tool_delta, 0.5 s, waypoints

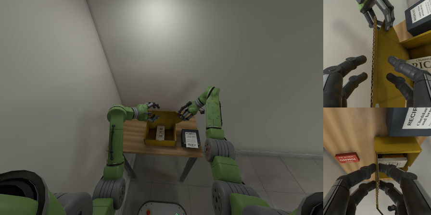R 135 571 496, -59 81 2, -6 -1 -100, 0, tips 18 -6 146, 18 6 146, -18 5 146, -18 -8 145. L -38 493 471, 65 51 56, -4 76 -65, 38, tips 19 27 147, 18 -27 147, -18 -26 147, -18 27 147. Base. Camera 1604, 0 70 72, 100 0 0

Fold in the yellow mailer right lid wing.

R500500500t500523486i500469479m500465475r500528483 L511500485500500500501t500500500i500500500m500500500r500500500 B500500500
